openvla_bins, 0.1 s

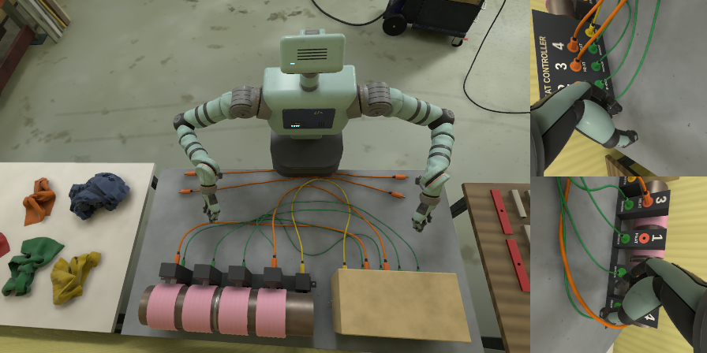R -227 159 1163, -43 64 63, 55 74 -38, 24, tips 13 14 104, 13 64 105, 6 36 62. L 598 183 1093, 54 64 55, 72 -69 10, 24, tips 13 -14 104, 13 -65 105, 6 -36 62. Base. Camera 2059, -9 -45 -89

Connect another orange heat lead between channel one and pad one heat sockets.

121 122 135 129 136 140 77 128 128 128 128 128 128 128 128 128 131 121 134 124 121 121 76 128 128 128 128 128 128 128 128 128 128 128 128
